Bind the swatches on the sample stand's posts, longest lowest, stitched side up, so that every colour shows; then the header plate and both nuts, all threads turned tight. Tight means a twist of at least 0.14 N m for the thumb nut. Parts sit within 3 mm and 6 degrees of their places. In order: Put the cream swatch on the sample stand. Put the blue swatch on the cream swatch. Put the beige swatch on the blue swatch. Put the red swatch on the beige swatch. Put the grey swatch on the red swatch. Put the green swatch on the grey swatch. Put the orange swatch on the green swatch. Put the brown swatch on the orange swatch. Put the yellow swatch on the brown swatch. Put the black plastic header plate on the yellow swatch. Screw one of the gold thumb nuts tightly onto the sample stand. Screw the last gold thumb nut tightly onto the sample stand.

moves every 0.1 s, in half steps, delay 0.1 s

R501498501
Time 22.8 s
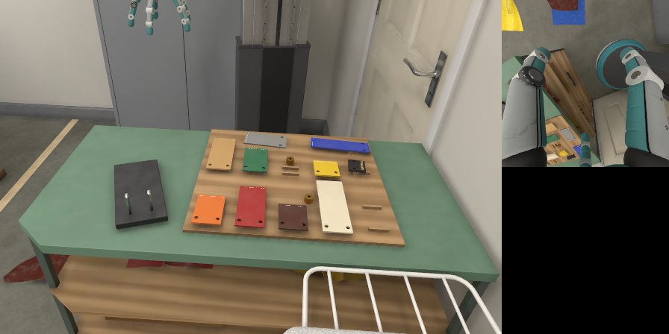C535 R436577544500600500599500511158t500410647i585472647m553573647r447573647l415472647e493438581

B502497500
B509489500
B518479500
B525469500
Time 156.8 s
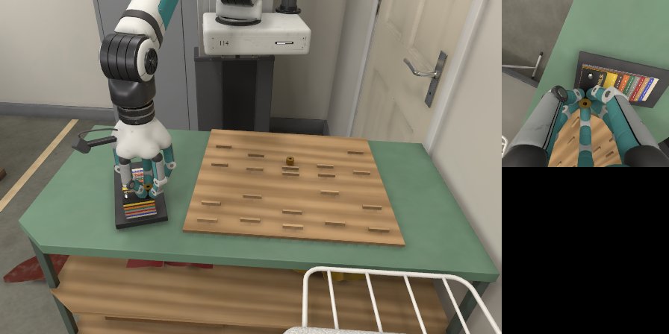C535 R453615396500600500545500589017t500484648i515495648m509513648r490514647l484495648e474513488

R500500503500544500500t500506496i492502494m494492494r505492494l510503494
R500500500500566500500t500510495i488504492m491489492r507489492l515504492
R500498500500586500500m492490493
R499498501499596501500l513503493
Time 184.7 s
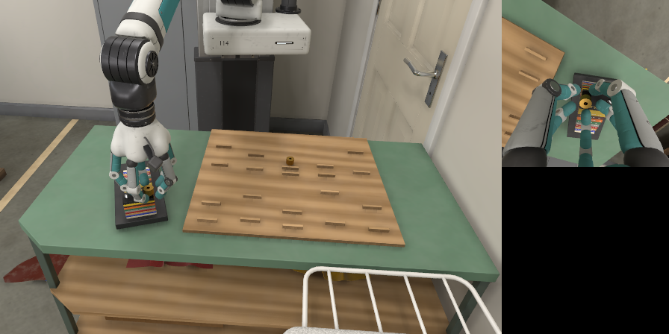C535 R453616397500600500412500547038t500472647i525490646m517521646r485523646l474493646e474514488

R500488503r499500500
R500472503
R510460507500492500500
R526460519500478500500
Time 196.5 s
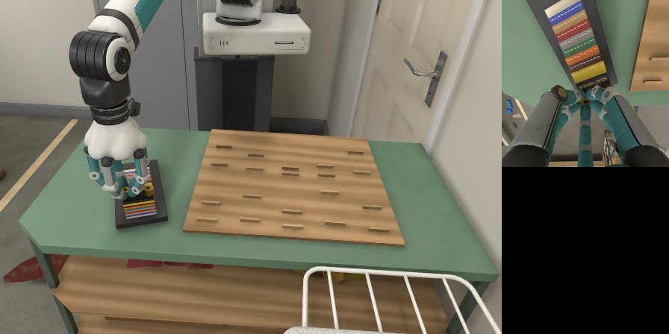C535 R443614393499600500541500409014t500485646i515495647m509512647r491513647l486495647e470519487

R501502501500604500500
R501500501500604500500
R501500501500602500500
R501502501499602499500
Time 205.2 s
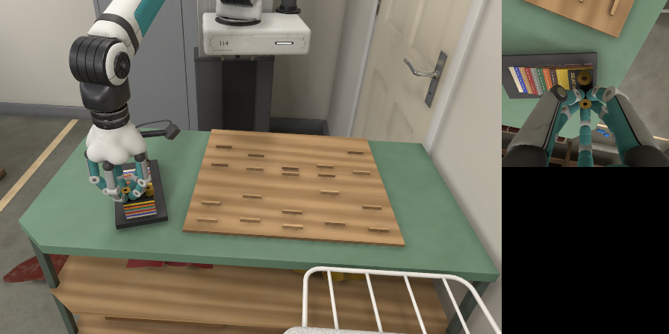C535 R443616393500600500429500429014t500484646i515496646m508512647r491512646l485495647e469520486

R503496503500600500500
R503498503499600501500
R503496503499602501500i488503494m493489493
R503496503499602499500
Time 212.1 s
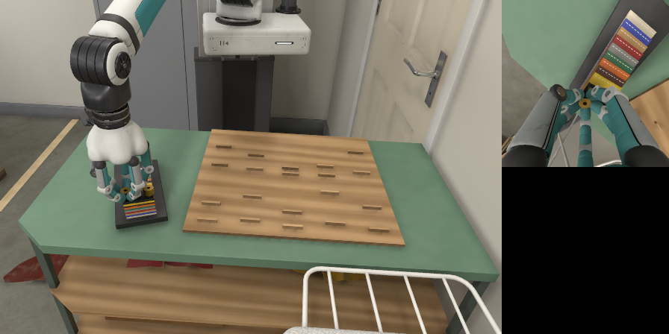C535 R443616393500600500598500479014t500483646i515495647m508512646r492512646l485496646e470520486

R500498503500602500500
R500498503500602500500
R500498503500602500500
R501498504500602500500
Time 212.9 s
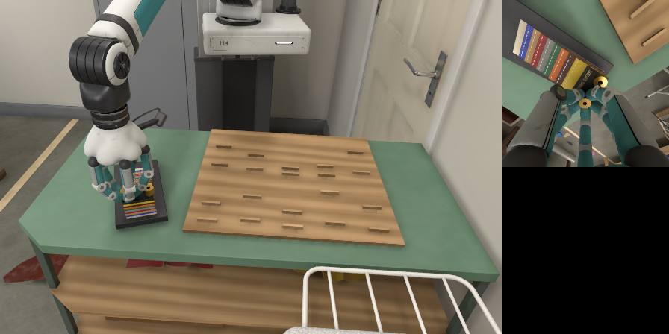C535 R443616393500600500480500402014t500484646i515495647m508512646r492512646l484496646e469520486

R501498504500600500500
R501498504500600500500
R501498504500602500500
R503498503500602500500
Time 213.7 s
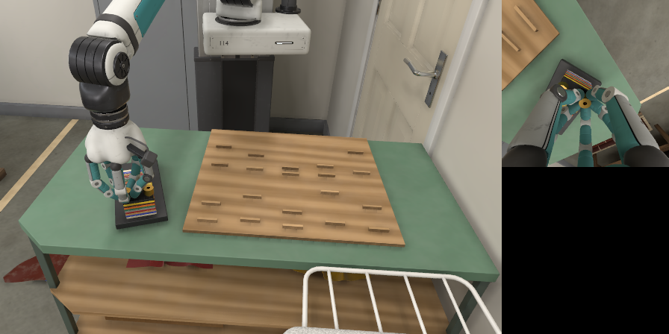C535 R442616393500600500402500519014t500484646i515495647m508512646r492512646l485496646e469520486

R503498503500602500500
R504498502500600500500
R504498502499600501500
R504498502499602501500
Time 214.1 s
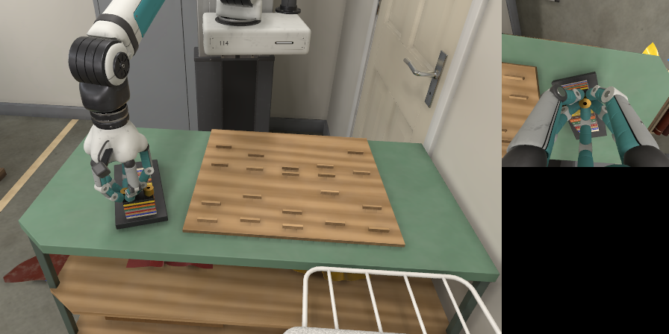C535 R442616394500600501443500582014t500484646i515495647m508512646r492512646l484496646e469520486

R503498500500598500500
R501498501500566500500t499508496i486504492r507488492
R501498501499526499500
hold
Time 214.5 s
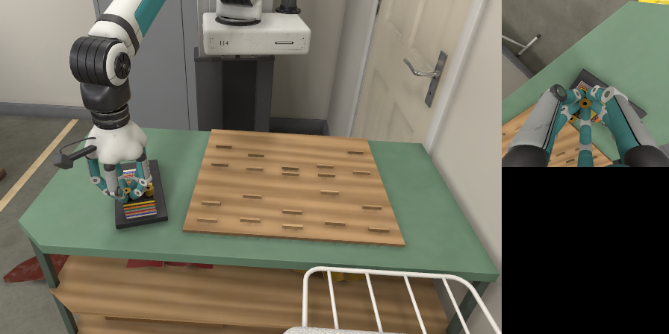C535 R443616394500600500507500600014t500484646i515495647m508512646r492512646l484496646e469520486

hold
Rt499505497i492502495m496494496r504493496l506502497
R503498500500496500500t500501499i498500499m499499499r501499499l501500499
R503498500500492500500t500499500i501500500m500501500r500501500l499500500
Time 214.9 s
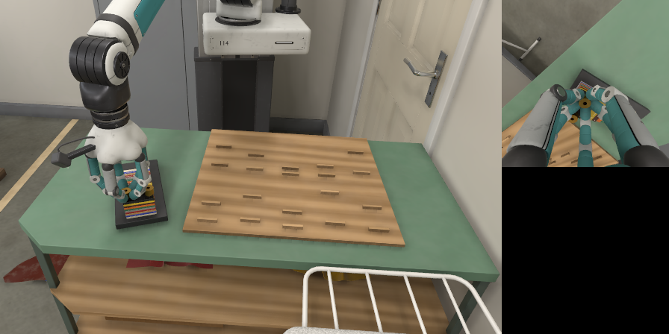C535 R443616394500600500509500600015t500483646i515495647m508512646r492512646l484496646e469520487

R501498501500484500500
R501498501499464501500t500499500m500500499r499500500l499500500
R501498501499444501500t500499500i500499500r499500500l499499500
R501498501500422500500t500496500i503498500m503502500r498503500l497499500
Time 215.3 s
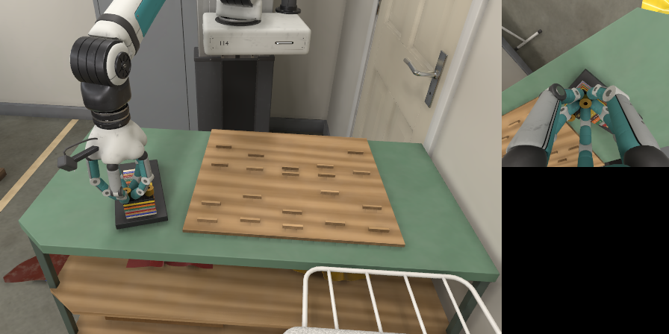C535 R443616394500600500488500599018t500482646i517495647m509514647r490513647l483496646e469520487

R500498503500406500500t500497500i503498499r498503499l497499500
R500498503500400500500t500499500m503501499
R500500503500398500500i501500500m501501500l495501501
R500500503500398500500l495500501
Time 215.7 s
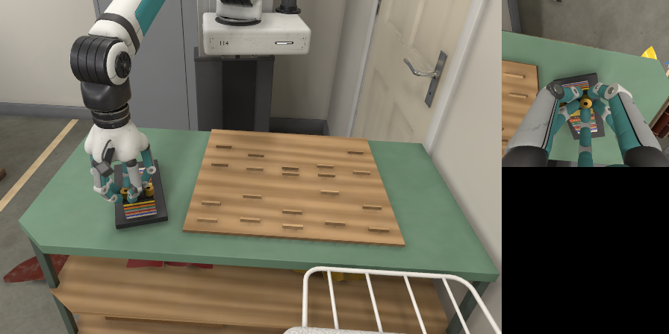C535 R443616393500600500426500567024t500479646i520493646m512516646r489516646l483495645e470520487

R500498503500398500500i501500500m500501500r499501500
R500498503500398500500t500499500l500499500
R500498503500400500500m501501500r499501501
R500498503500400500500
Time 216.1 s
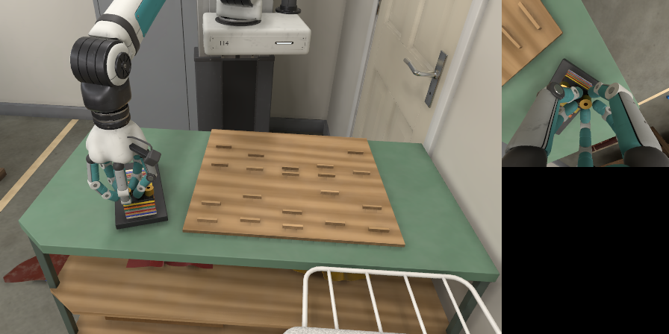C535 R443616394500600500400500495025t500479646i520493647m512517646r488517646l479494646e469520487

R500498503500398500500
R501498501500398500500
R501496501500398500500
R500498503500398500500
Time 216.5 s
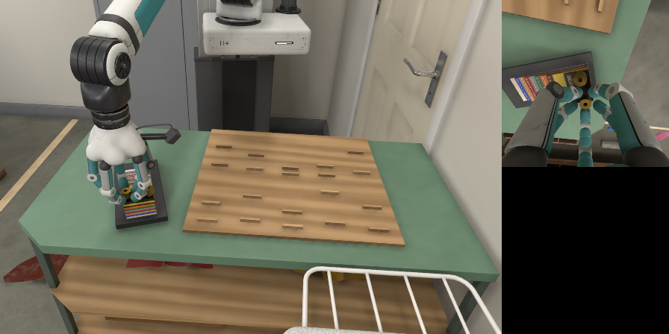C535 R443616393500600500433500426027t500479646i520493647m513517646r487517647l480494646e469520487

R500498503500400500500
R500498503500400500500
R501498504500398500500
R501500504500398500500
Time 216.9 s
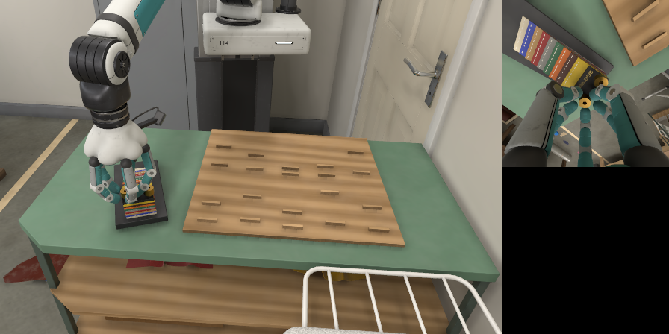C535 R443615393500600500504500400027t500479646i519498645m513517646r487517647l480494646e469520487

R501500504501398501500i502495502
R500498503500398500500i501498501
R501498501500398500500i501500500
R499498501499398501500i500501500
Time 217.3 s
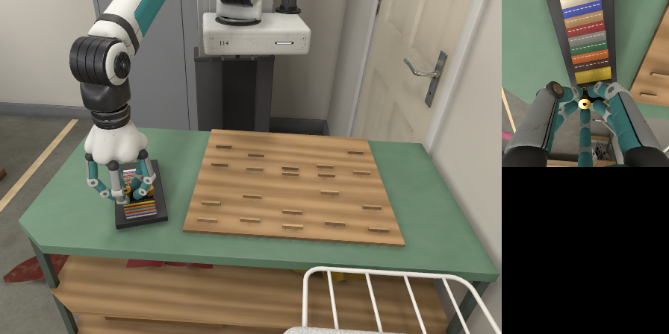C535 R443616394500600500574500432027t500479646i520492647m513517646r487517647l480494646e469520486

R500498503500398500500
R500500506500400500500
R501500504500400500500m506500502
R501498501500398500500
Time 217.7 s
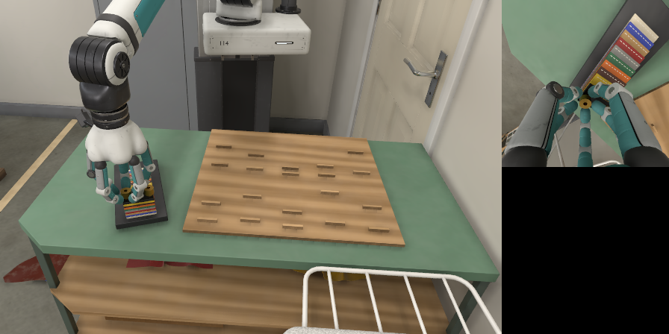C535 R443616394500600500600500503026t500479646i520493647m511517646r487517647l480494646e469520486

R501498501500398500500m501501501
R500498503499398501500
R500496503499398501500m499500500
R501498504500418500500
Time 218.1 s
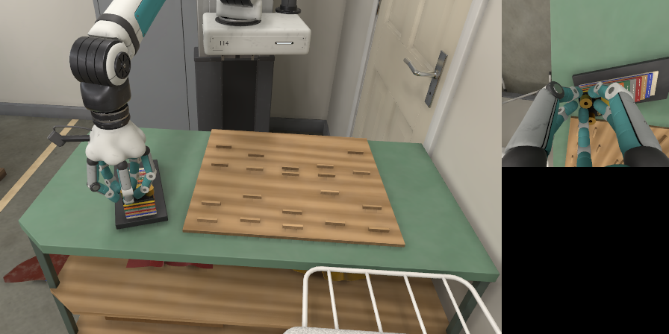C535 R443615393500600500568500573027t500479646i520493647m513518647r485514646l480494646e469520486

R501500504500458500500r502505501
hold
Rr500505502
Rr499505502
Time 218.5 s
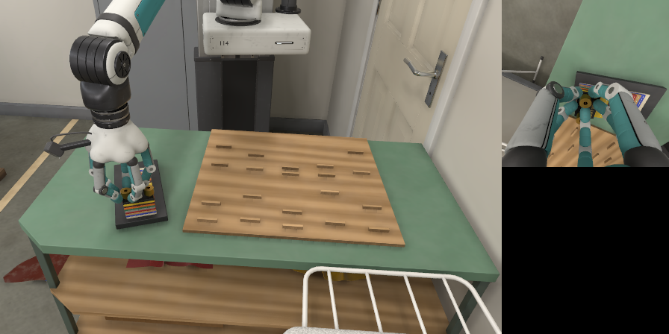C535 R443615393500600500545500589025t500479646i520493647m513517647r489516646l480494646e469520487

Rt500502501i497501500m497497500r501500501l502500501
R501500504500502500500t500504501i495502500m496496500r502497501l504501501
R501500504500504500500t500505500m496495499r502496500l505501500
R501500501500504500500t500506499i494502499m496495499r502496500l506502499
R500498500500506500500t500501500i499500500m497495500r503495500l506502500
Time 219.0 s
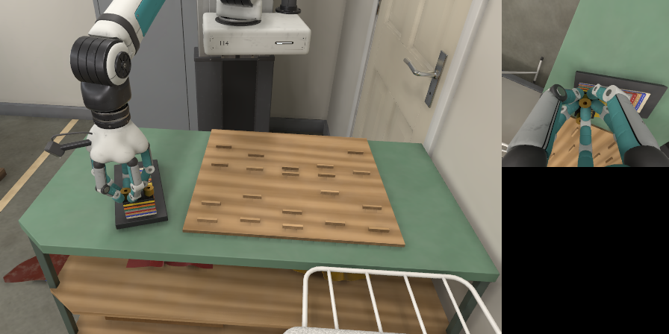C535 R443616394500600500547500588017t500482647i517495647m509513647r491513647l483495647e469520487

R500498503500510500500t500502499i498501499m499499499r500499499l501500499
R500498503500522500500t500505497i493502496m496495496r503495496l505501496
R499500501500544500500t500509495i488504493m494491493r505492493l510503493
R501498501500566500500t500507496i490504495m495493495r505493495l509502495
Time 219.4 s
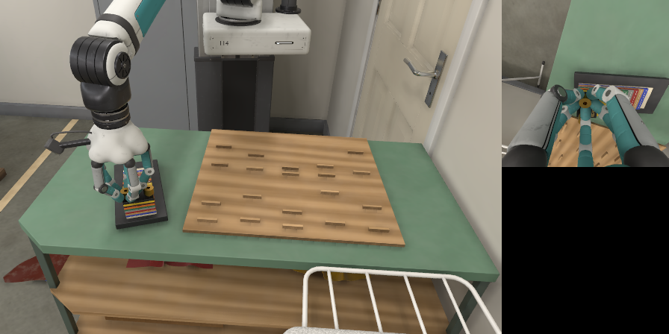C535 R443616394500600500559500581015t500483647i516495647m509512647r492512646l485495646e469520486

R501496501499584501500r504493496
R500496503499596501500t500507497i490504495m494492495r504492496l509502496
R500496503500600500500t500508496i489504494m493491494r505491495l511502495
R500498503500602500500t500509495i488504493m493490493r507490493l512503493
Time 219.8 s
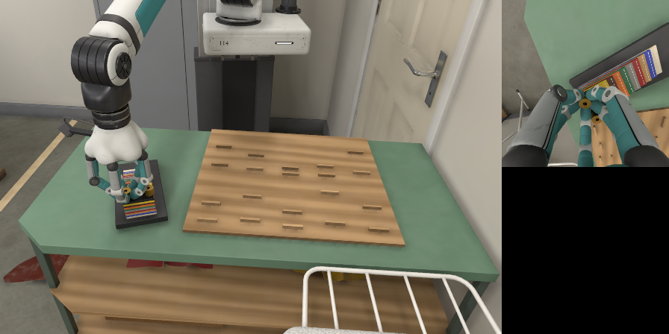C535 R443616394500600500596500527015t500484647i515495647m508512646r492512646l485495646e470520487

R500498503500602500500
R500496503500602500500
R500496503500602500500r506490494
R500496503500600500500
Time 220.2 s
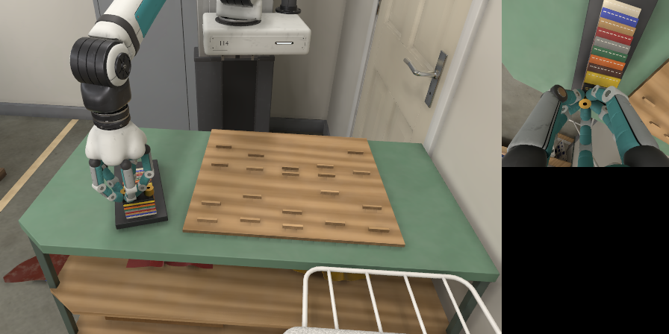C535 R443616393500600500587500451014t500484646i515495646m508512646r492512646l485496646e469520486

R500496503500600500500
R500496503500602500500
R501496504500602500500
R501496504500600500500
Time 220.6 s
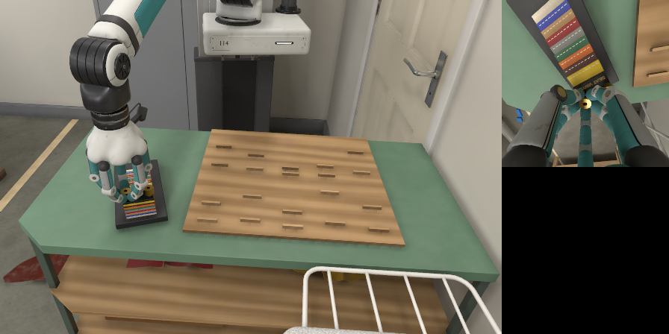C535 R443616393500600500528500404014t500484646i515495646m508512646r492512646l485496646e469520486

R501498504500600500500
R501498504500602500500
R501496504500602500500t500508496i489505494m493489493r506489493l512501494
R501496504500602500500
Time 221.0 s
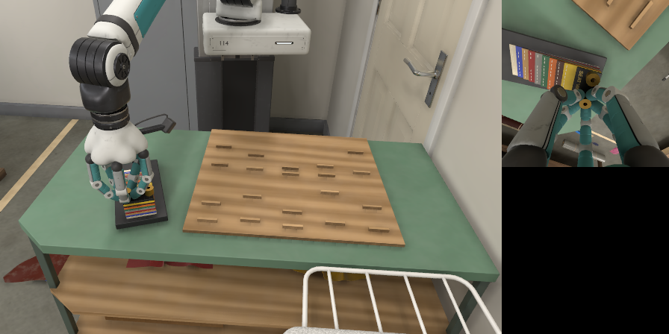C535 R443616393500600500453500412014t500485646i515495646m508512646r492513646l485496646e469520486

R503498503500602500500
R503498503500600500500
R503496503500600500500
R503498503500602500500
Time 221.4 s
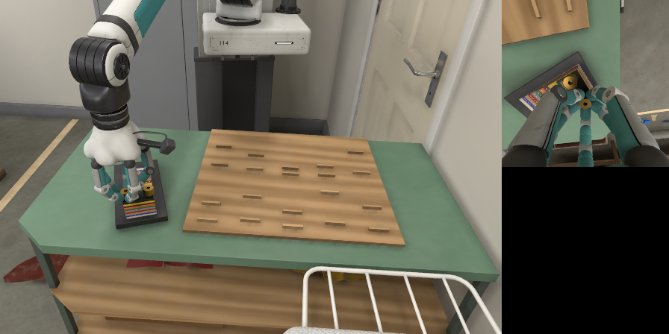C535 R442616393500600500404500471014t500484646i515496647m508512646r492512646l485495646e469520486

R503498503500602500500
R503496503500600500500l511503494
R503498503500600500500
R503498503499602501500
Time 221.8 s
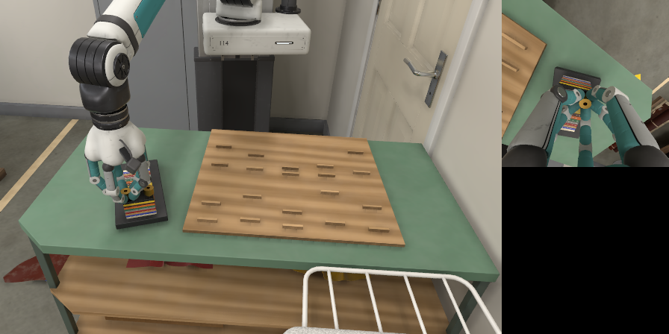C535 R442616394500600500411500546014t500484646i515496647m508512646r492512646l485495646e469520486

R503496503499602501500
R501498501500600500500
R501498501500600500500
R501498501500600500500
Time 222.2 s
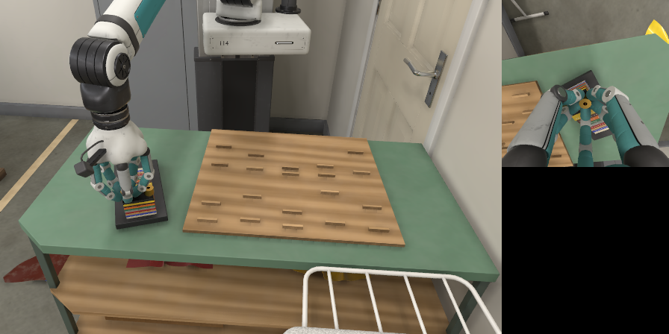C535 R443616394500600500469500595014t500484646i515495647m508512646r492512646l485496646e469520486

R501498501500568500500
hold
R501498501500504500500t500507496i489504494m494491494r505491494l510501495
Rt500506497i491503495m495492495r504493496l508500496
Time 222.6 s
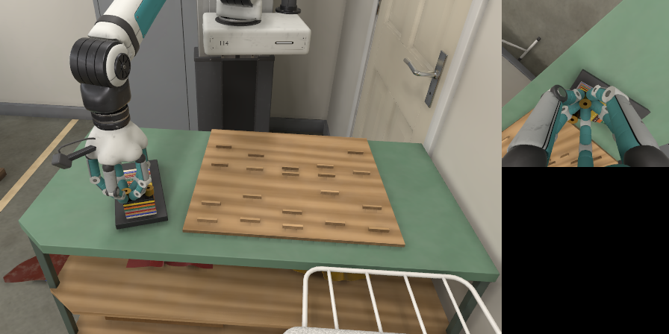C535 R443616394500600500509500600014t500484646i515495647m508512646r492512646l485496646e469520486

Rt500505498i492503496m496493496r504494497l507500497
Rt500502500i497501499m498497499r502497499l503500499
R501498501500498500500t500500499i500501500m500500499r500500499l500501500
R501498501500494500500t500500499i501500500m500500499r500500499
R501498501500488500500t500499499m500500499r499500499l499500499
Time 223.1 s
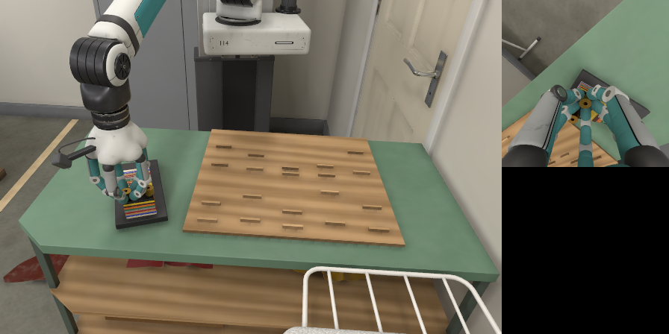C535 R443616394500600500508500600017t500483647i516495647m509513647r491513646l484495647e469520486

R500498503500468500500t500499500i501499499m501500500r499500500
R500498503499448501500t500497500i502499499m501501500r499502500l497499500
R500498503497426500500t500497500i503498499m502502500r498503500l496499500
R500496503500406500500i503499500m502502500l497499500
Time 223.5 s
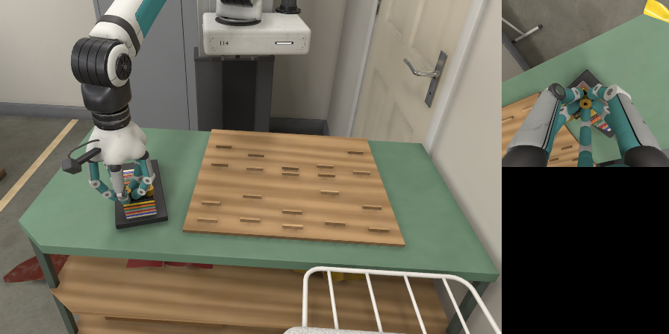C535 R443616393500600500477500597020t500481646i518495646m510515647r490514646l483495646e470520486

R500498503501398499500
R501502504501396499500
R501502504500396500500l496501502
R500498503499396501500l497500502
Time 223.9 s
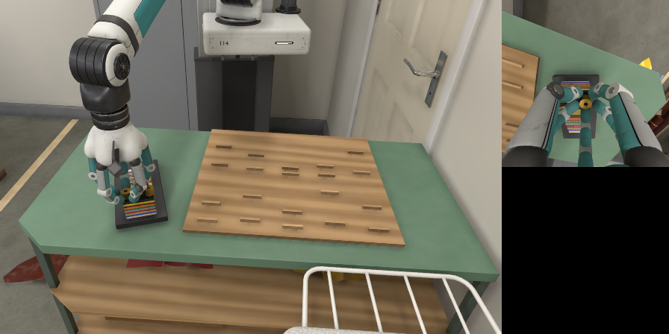C535 R443616394500600500415500553025t500479646i520494646m512516647r489516646l482494645e469520486

R500496503499396501500m500501500
R500498503500396500500t500499500r499501500
R501498501500396500500m501501500l500499500
R500498503500396500500
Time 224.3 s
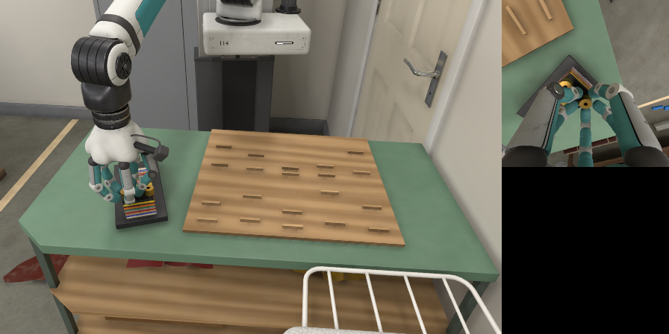C535 R443616393500600500403500476025t500480646i520494646m512517647r488517646l480494647e470520487

R500498503500396500500t500498501
R500498503500396500500
R501498501500396500500
R501498501500396500500
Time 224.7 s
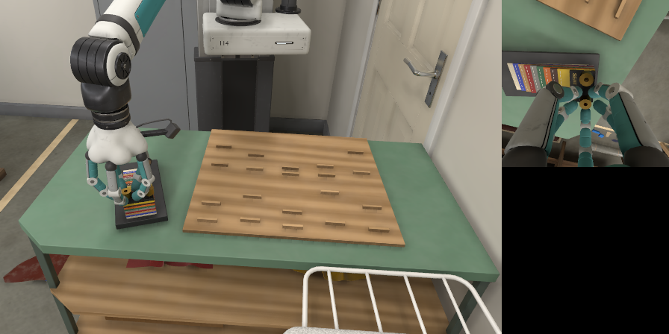C535 R443616394500600500450500413027t500478647i520494646m513518647r488517646l480493647e469520487

R500498503500396500500
R500500506501396501500
R500500506501396501500i501495502
R501502504500394500500i503494502
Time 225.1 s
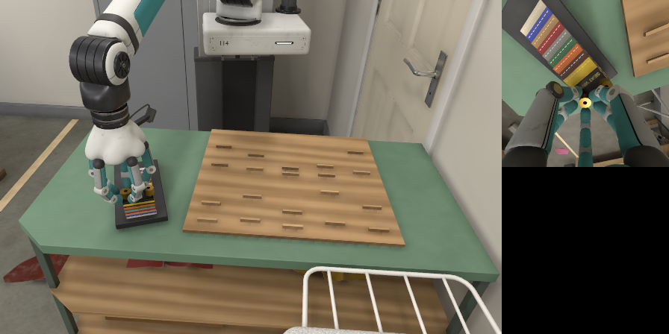C535 R443616393500600500527500404027t500478647i518497645m513518647r488517646l480493647e469520486

R501498501500394500500
R500496503500396500500
R500498503500396500500
R500498503500396500500i500501500
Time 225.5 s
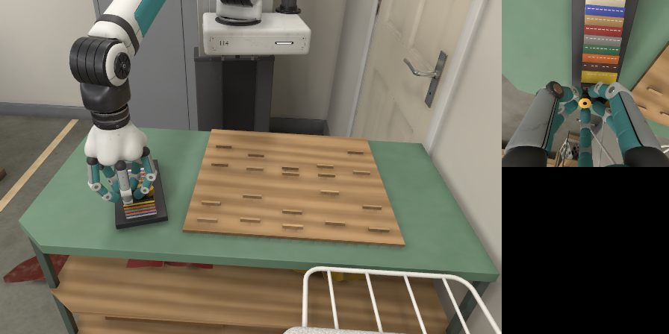C535 R443616393500600500588500453027t500478647i521493647m509520646r488517646l480493647e469520486

R500500506500396500500m504499501
R500502506499396501500m506501502
R500500503499396501500m505501502
R501496501500424500500m502500501
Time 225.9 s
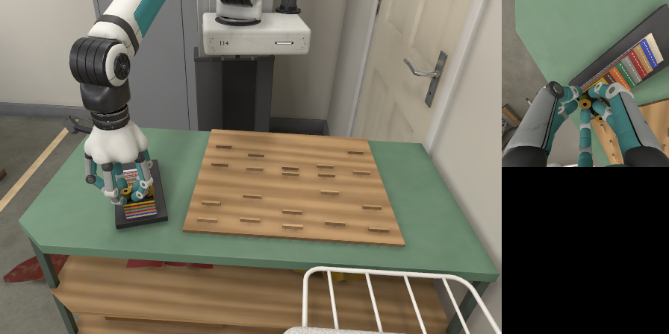C535 R443616394500600500595500531027t500478647i521494647m512518646r488517646l480493647e469520486

R501498501500466500500
hold
Rm499500499r500500501
Ri499500500m499499499r499501501
Rt500504500i496501500m497496500r502498501l504501500
R500498503500502500500t500505500i495501500r503496500l505502500
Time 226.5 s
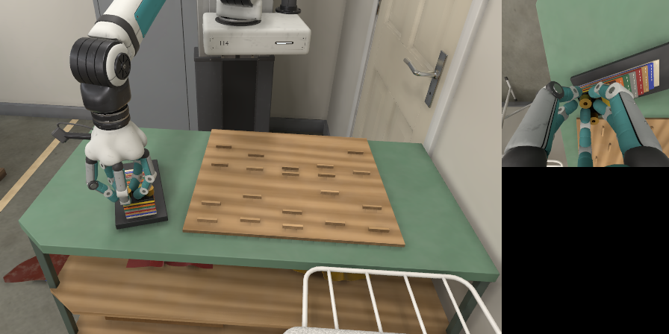C535 R443616393500600500585500553027t500478647i521494647m513517646r487517647l480493647e469520486

R500498503500504500500t500505500i495501500m497496500l505502500
R500498503500504500500t500505500i495502500m496495500r504495500l505502500
R500498503500506500500t500501500i495502500m496495500r503495500l503501500
R501498501500512500500i499500499m499499499r502497499l501500499
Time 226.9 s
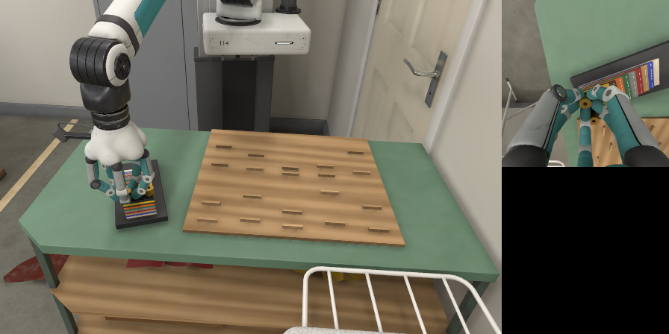C535 R443616393500600500586500551018t500483647i516495647m510513647r490514647l484495647e469520486

R501498501500526500500t500507496i490503494m494491494r506492494l511503494
R500498503500548500500t500514492i482506488m489485488r510486488l519506488
R500498503500570500500t500518490i477509484m485481484r513482485l524507484
R500496503499590501500i478509485l523506485
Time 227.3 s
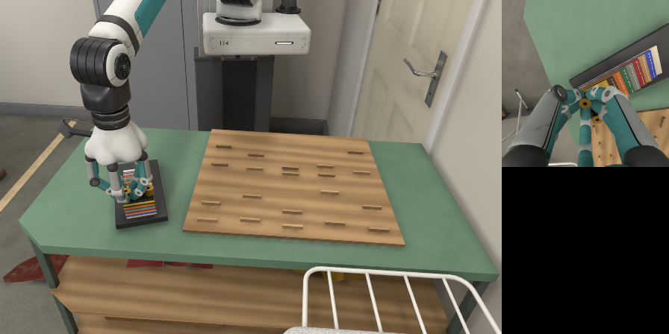C535 R443616393500600500595500532014t500484646i515494647m509512647r492512646l485496647e469520486

R500496503499600501500t500516491
R500496503500602500500m487481486l523504486
R500496503500602500500
R500498503500604500500
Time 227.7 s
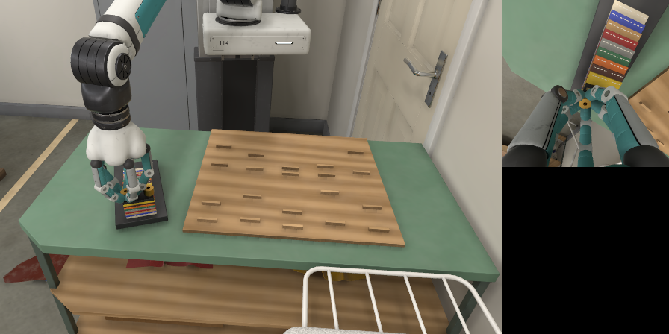C535 R443616393500600500592500460013t500485646i514494646m510511647r492512646l485497646e469520486

R501496504500604500500m486482485r511482486
R501496504500602500500
R501496504500602500500i479509486m487481485l523503485
R501496504500604500500
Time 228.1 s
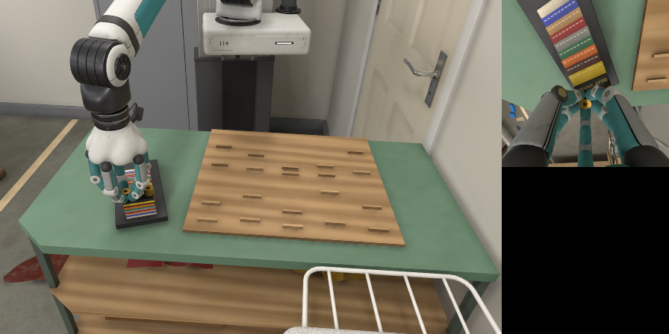C535 R443616393500600500536500407013t500485646i514495646m508512647r492512646l485496647e469520486

R501496504500604500500
R503496503500602500500
R503496503500602500500
R503496503500604500500
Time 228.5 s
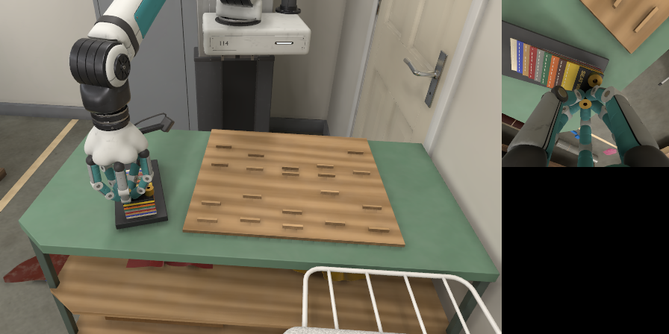C535 R443616393500600500459500409013t500485646i514495646m508512647r492512646l486496646e469520486

R503496503500604500500
R503496503500602500500i479510486r511481486l524502485
R503496503499602501500
R501496501499604501500
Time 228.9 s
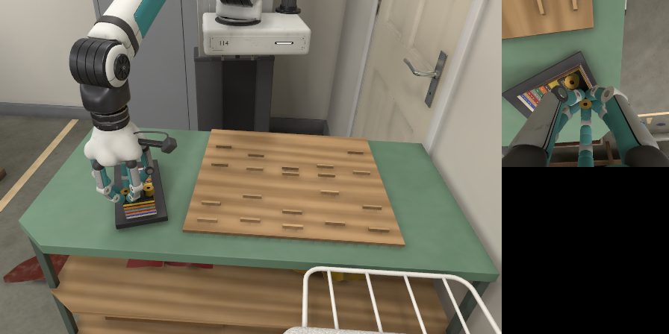C535 R443616394500600500406500465013t500485646i514494646m509511647r493512646l486496646e469520486

R501496501500604500500i480513485m485482485r508479486l523503486
R501496501499600499500
R501496501500568500500m482484485r506478487l522502486
R501496501500528500500i481514486m481486486r505476487l524498486
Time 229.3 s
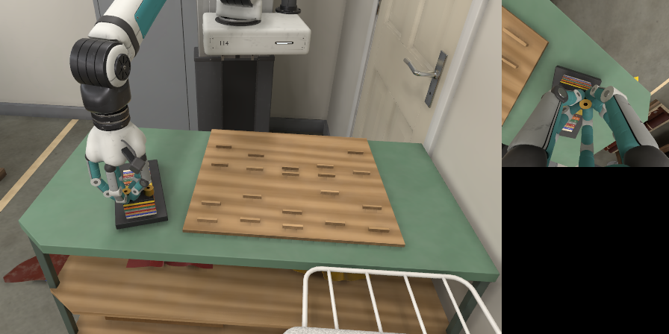C535 R443616393500600500409500541014t500485646i513493646m512508646r495514646l486498646e469520486

Ri482515486m479488486r504476486l525496486
Ri482516486l525494486
Rm478489486r505476485l525494485
hold
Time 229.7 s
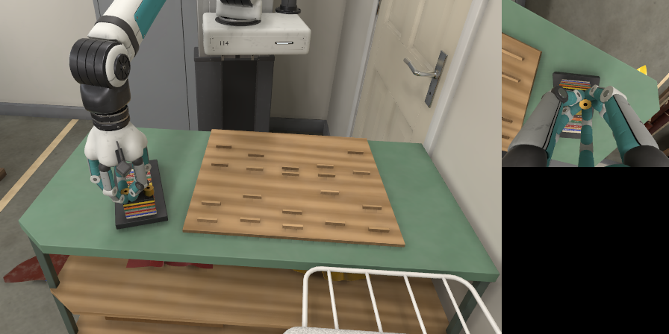C535 R443616393500600500414500552013t500485646i513493646m512508646r493513646l485499646e469520486

R503496503500512500500i483517486m477489486l526493485
R503496503500540500500
R501496501500552500500i483517486m477490485r506476485l526493485
R500496503499534501500
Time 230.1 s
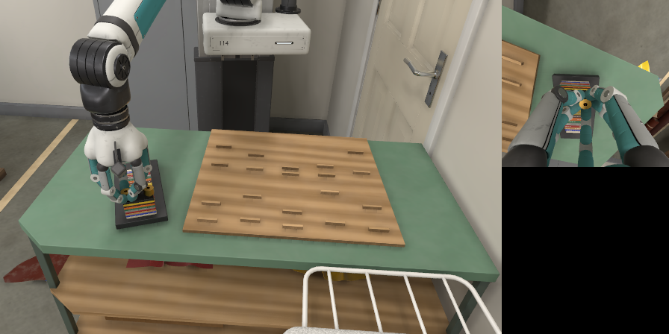C535 R443616393500600500422500562013t500485646i513494646m512509646r492513646l485498646e469520486

Ri483517486m476490485l526492485
R503496503
Rm475491485l527491484
Rt500509495i489510492m487491492r506487492l517499491
